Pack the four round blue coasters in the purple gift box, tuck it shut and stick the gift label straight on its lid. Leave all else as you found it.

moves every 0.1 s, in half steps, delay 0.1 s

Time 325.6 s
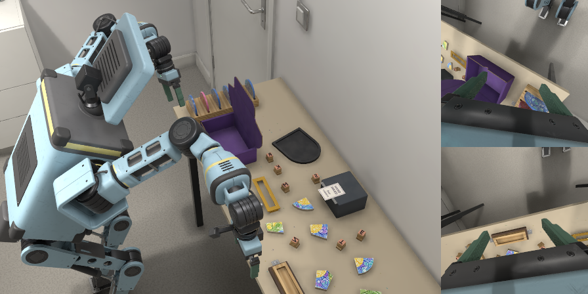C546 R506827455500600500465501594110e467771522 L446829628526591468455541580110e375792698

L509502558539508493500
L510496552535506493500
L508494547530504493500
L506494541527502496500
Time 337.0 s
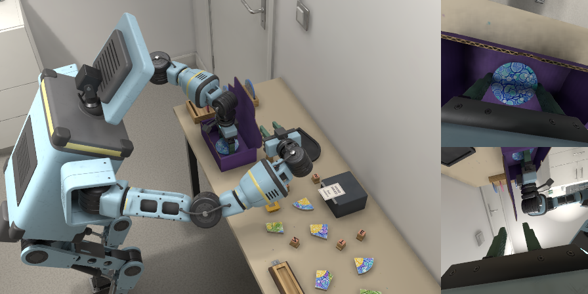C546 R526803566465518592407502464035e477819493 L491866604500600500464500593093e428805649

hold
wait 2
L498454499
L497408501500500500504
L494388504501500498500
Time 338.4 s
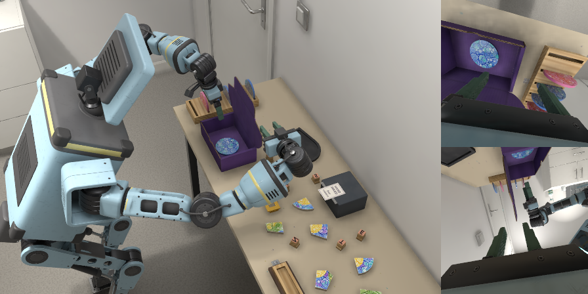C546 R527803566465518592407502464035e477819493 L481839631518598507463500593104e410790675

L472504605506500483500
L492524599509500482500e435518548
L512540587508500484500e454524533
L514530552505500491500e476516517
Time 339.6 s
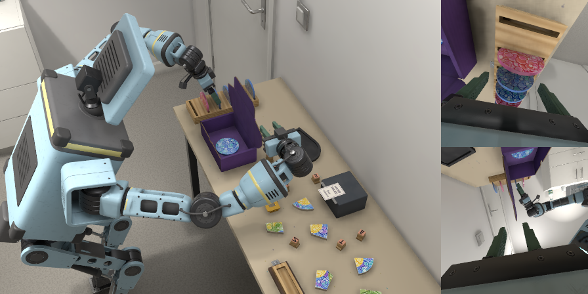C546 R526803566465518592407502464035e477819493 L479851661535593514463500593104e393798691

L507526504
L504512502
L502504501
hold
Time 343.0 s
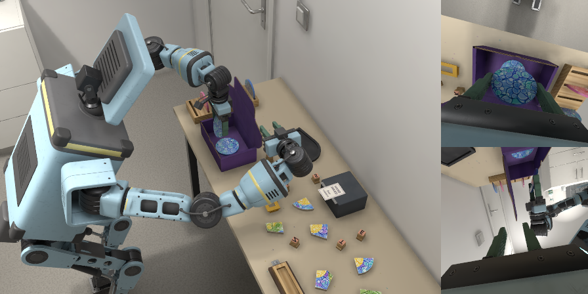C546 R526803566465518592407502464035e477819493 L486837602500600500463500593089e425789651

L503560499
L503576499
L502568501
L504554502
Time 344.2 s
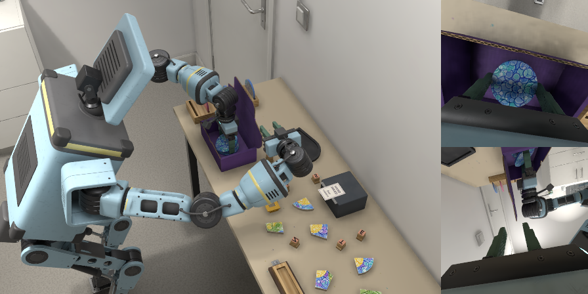C546 R526803566465518592407502464035e477819493 L491862604500600500464500593089e428803649

L502512501
L500506500
L500502500500500500511
hold
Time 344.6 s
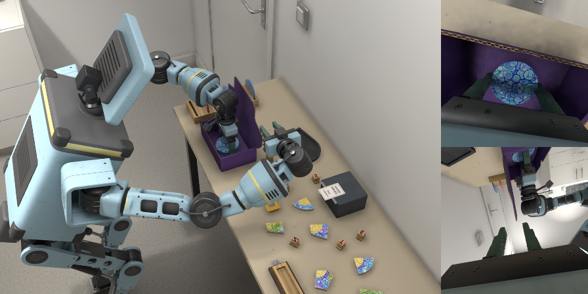C546 R526803566465518592407502464035e477819493 L491865604500600500464500593089e428804649

hold
hold
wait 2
L499454497
L496408498500500500504
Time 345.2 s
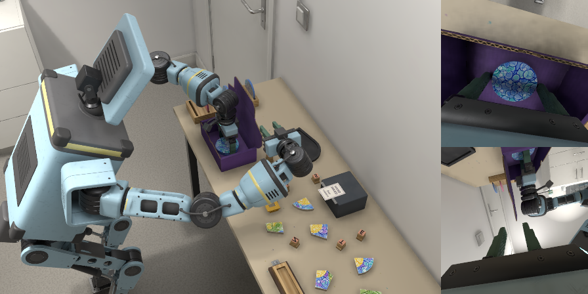C546 R526803566465518592407502464035e477819493 L491865604500600500464500593100e428804649

L491388509e489436508
L483402525500500500500e484442519
L473432558503500495500
L464466585505500489500
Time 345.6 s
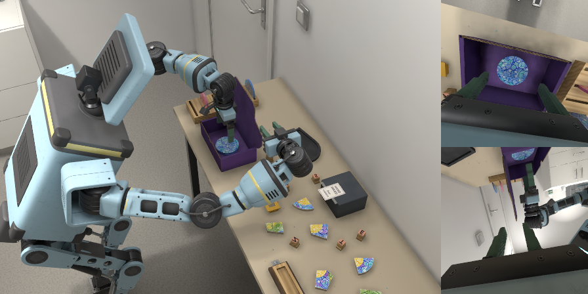C546 R526803566465517592407502464035e477819493 L490844606500600500464500593104e426793651

L460488601505498485500
L459492603506500483500
L459492603506500483500
L459494603507500486500e424496576
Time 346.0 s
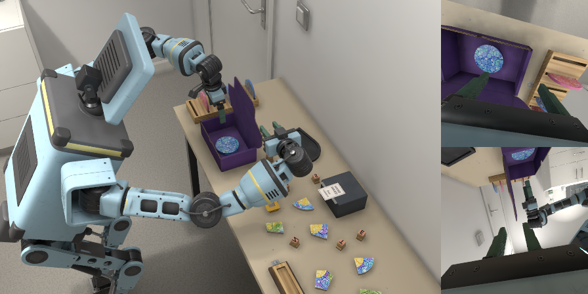C546 R526803566465518592407502464035e477819493 L482839626511599504463500593104e414790671

L464494603507500486500e421496568
L474494604507500486500
L504496603505498485500
L534506596505498485500
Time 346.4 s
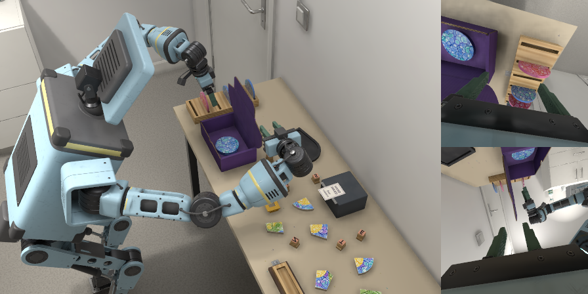C546 R526803566465518592407502464035e477819493 L475837652524597510463500593104e395791688

L564526568508500484500
L575542538507500486500
L552534513505500491500
L521514504
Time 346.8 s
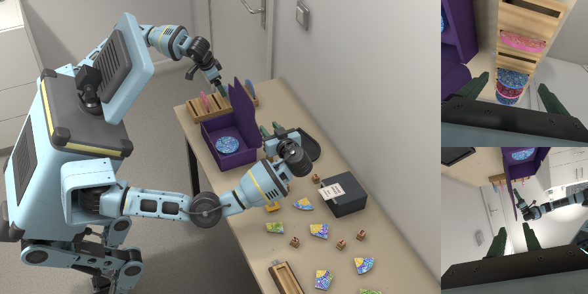C546 R526803566465518592407502464035e477819493 L486842664533593513463500593104e397795687

hold
hold
L510526503
L516552508
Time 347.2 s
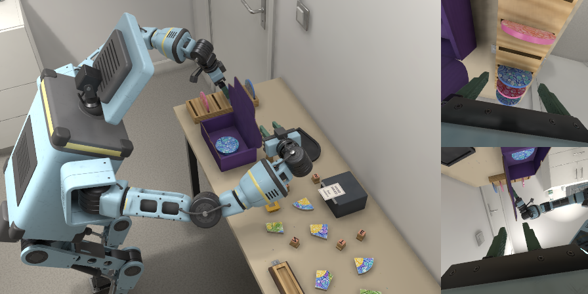C546 R526803566465518592407502464035e477819493 L489844664535593514463500593104e399796686

L516556508
L512540506501500498494
L509524505
L504514502
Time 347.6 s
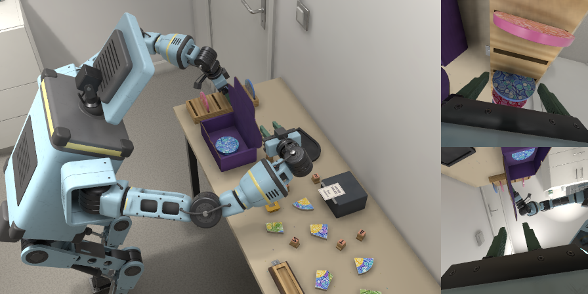C546 R526803566465518592407502464035e477819493 L492855666535593514463500593098e400801686

hold
hold
L500500500500500500486
hold
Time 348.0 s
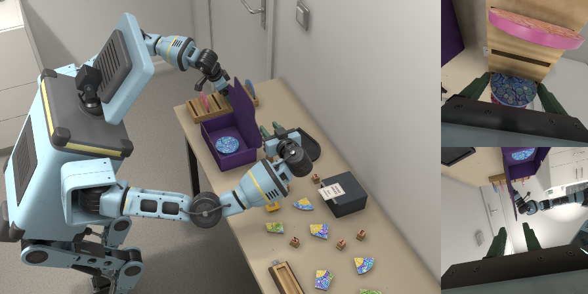C546 R526803566465518592407502464035e477819493 L492856666535593514463500593098e401801686

hold
hold
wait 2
L500454500500500500506e502472496
L500408500
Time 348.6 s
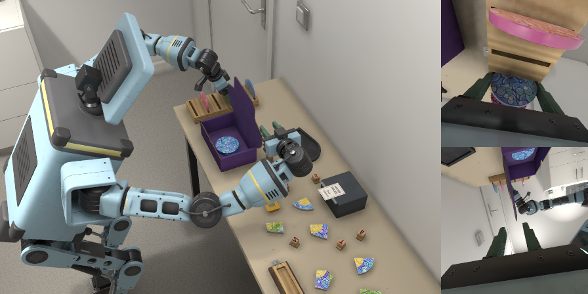C546 R527803566465518592407502464035e477819493 L492853666535593514463499593089e400800686

L492386494
L477400488499500502500
L448430474497500505500
L425464453495500509500
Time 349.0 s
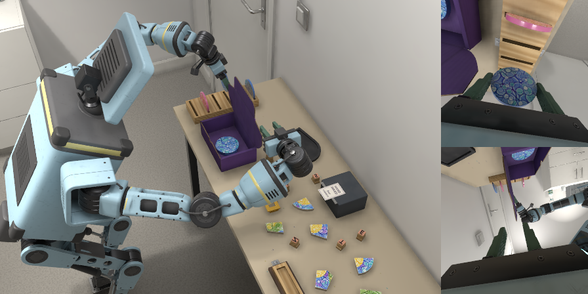C546 R527803566465518592407502464035e477819493 L489833665535593514463500593089e399792685

L432490427495500515500e488478501
L458500407493500519500
L487508393492500521500
L507508389493500519500
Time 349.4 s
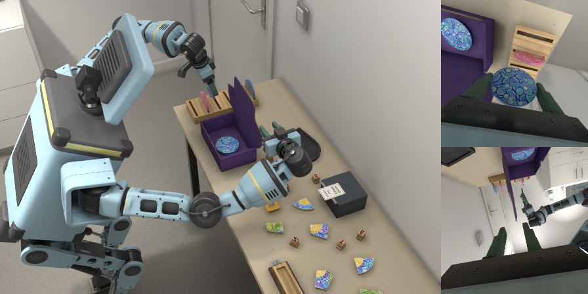C546 R526803566465518592407502464035e477819493 L477831645523597509463500593089e400787683

L516510389493500519500
L518510390491502518500
L521512392491502518500
L527516393494500517500
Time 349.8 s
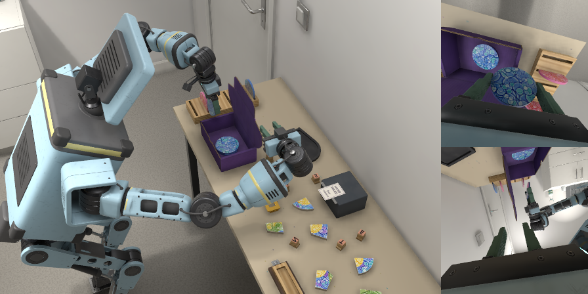C546 R526803566465518592407502464035e477819493 L480833624511599504463500593089e412787672

L533520396495500515500e562506408
L533520404495500511500
L521512441
hold
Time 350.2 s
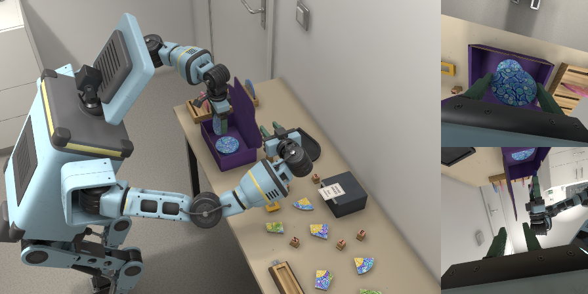C546 R527803566465518592407502464035e477819493 L486837603500600500463500593089e424788653

L500500500498500499500
L499500502
L500504500
L502526501
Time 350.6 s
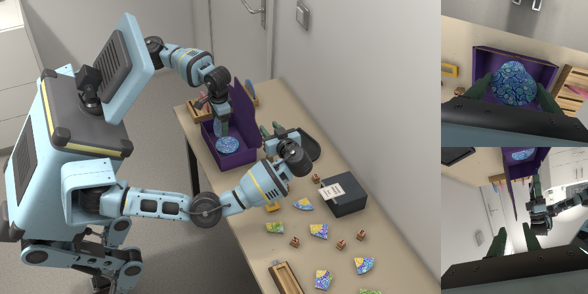C546 R526803566465518592407502464035e477819493 L486838602500600500463501593089e425789651

L504550502
L504562502
L502562501
L502550501
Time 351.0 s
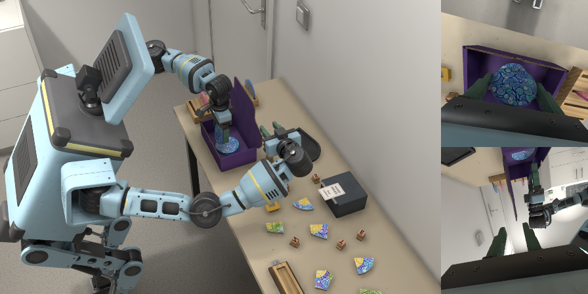C546 R527803566465518592407502464035e477819493 L486848602500600500463500593089e426794652

L505536503
L515524505
L521520508
L519526507
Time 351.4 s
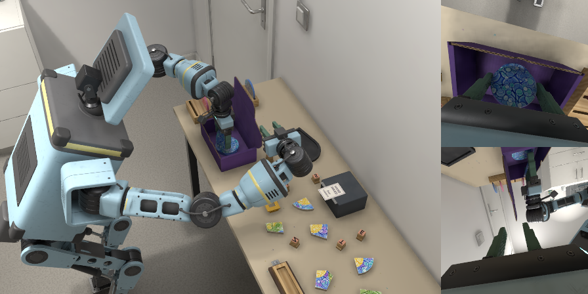C546 R526803566465518592407502464035e477819493 L489856604500600500463500593089e427799651

L515528505
L508528502
L502526501500500500500
L500520500
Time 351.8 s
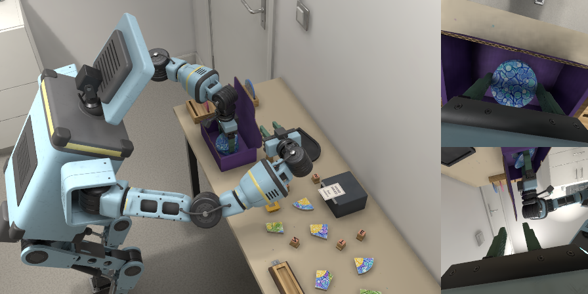C546 R526803566465518592407502464035e477819493 L491861604500600500464500593089e428802650

L502512501
hold
L502500501500500500511
hold
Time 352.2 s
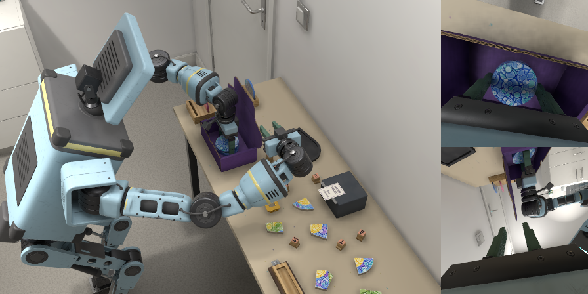C546 R526803566465518592407502464035e477819493 L491863604500600500464500593089e428803649

hold
hold
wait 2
L498456499
L496412500
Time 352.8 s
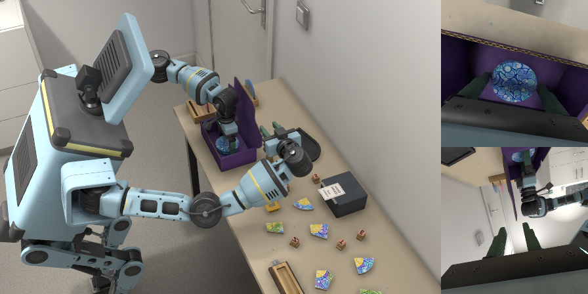C546 R526803566465518592407502464035e477819493 L491863604500600500464500593100e428803649

Re500500500 L487394512e488438510
L480408530502500501504
L471438562502500496500
L464470585503500495500
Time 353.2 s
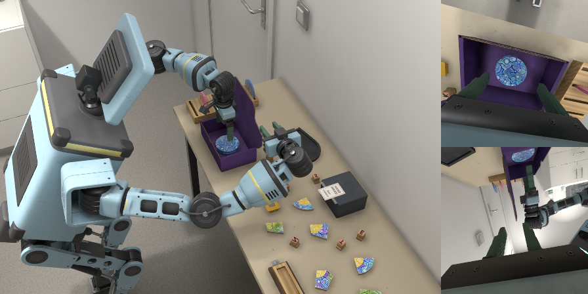C546 R526803566465517592407502464035e477819493 L489844607500600500463500593103e426792652

L458490600505500491500
L460492601506500488500
L460494601505500485500
L461494599505500485500
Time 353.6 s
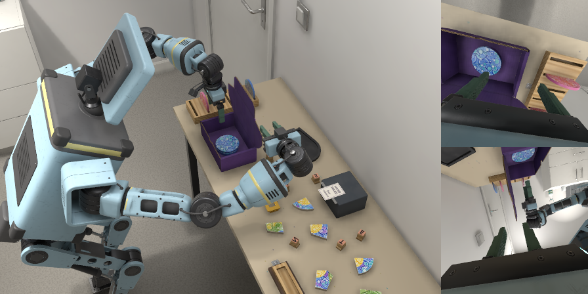C546 R526803566465517592407502464035e477819493 L480839630509600504463500593104e410790675

L465494601507500486500e424498567
L475494602507500486500e430498554
L503496600505498487500e447504538
L533500595505498487500
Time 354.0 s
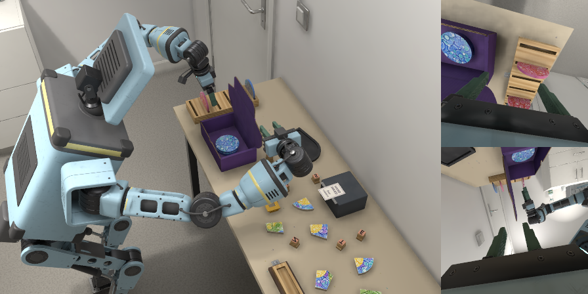C546 R526803566465518592407502464035e477819493 L475838649519598508464500593104e398790685

L565508580507500486500
L587514562508500484500
L601518544508500484500
L606522534506500483500
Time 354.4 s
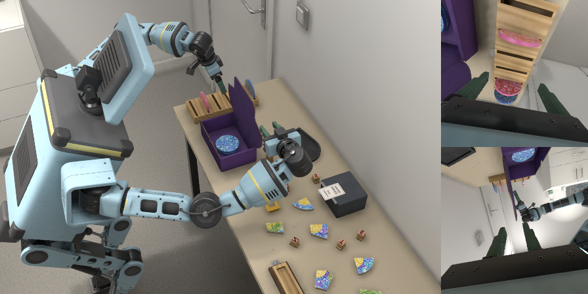C546 R526803566465518592407502464035e477819493 L489840668530595512463500593104e401794684

L607524527506500483500
L599522526505500485500
L564514515505500491500
L525506504
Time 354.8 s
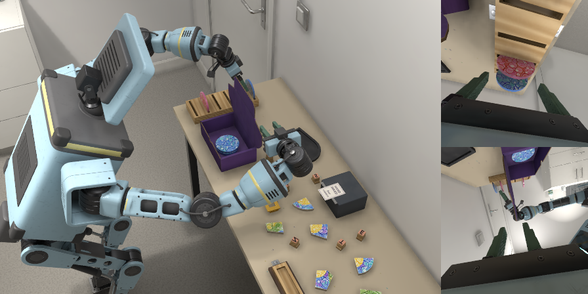C546 R526803566465518592407502464035e477819493 L508844673539591515463500593104e410798677

hold
hold
hold
hold
